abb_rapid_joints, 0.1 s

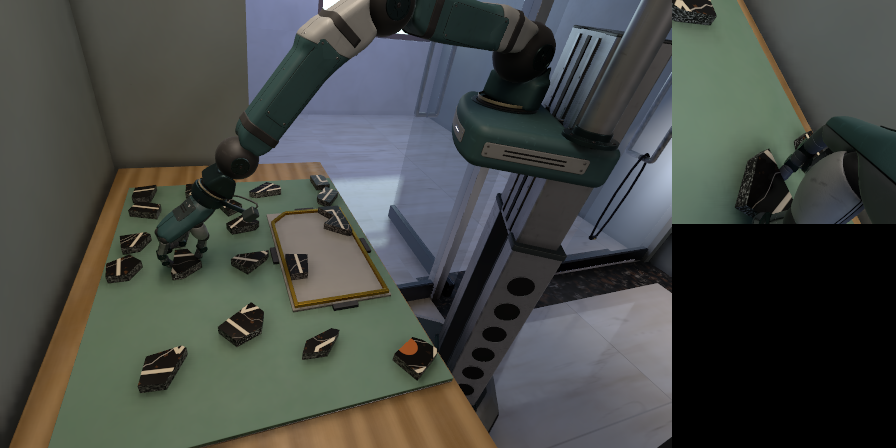R joints -34 74 69 -1 -18, 634 398 35, 14 -13 -98, 66 75 0, 25, tips 16 19 124, 15 73 125, 6 45 64. Torso joints 808. Base. Camera 261 866 515, 13 -82 -56, -97 -23 11
MoveAbsJ [-34.4,73.8,68.7,-0.8,-18.0], vmax, fine, tool0;
g_MoveTo 25.0;
Set_thumb [15.7,18.6,124.3];
Set_index [15.3,72.5,125.2];
Set_middle [6.3,44.6,63.7];
Set_torso [808.3];
Set_base [0.0,0.0,0.0];

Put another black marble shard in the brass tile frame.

MoveAbsJ [-34.9,73.3,70.7,-4.4,-26.9], vmax, fine, tool0;
g_MoveTo 9.8;
Set_thumb [16.1,28.8,123.1];
Set_index [16.3,62.0,123.2];
Set_middle [6.3,44.6,63.6];
